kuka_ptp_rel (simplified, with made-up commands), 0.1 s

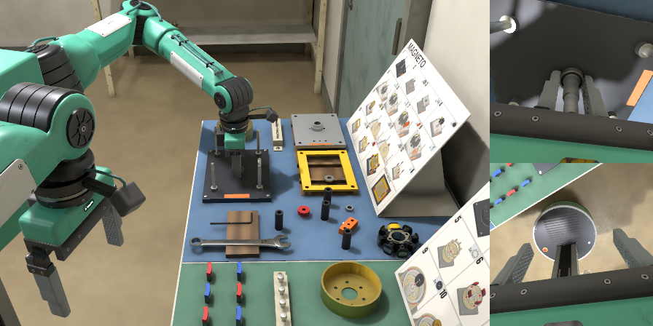R joints 110 41 -82 126 -66 98 -92, 403 -130 284, 0 0 -100, 0 -100 0, 110. L joints 106 96 -124 124 78 -77 48, 373 489 12, 0 1 -100, 31 -95 -1, 30. Torso joints 583. Base. Camera 730 -471 731, -27 78 -57, 95 31 -2

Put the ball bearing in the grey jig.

L: PTP_REL {A1 0.06, A2 0.16, A3 0.04, A4 -0.02, A5 0.02, A6 -0.09, A7 -0.18}
L: GRIP(0.0)
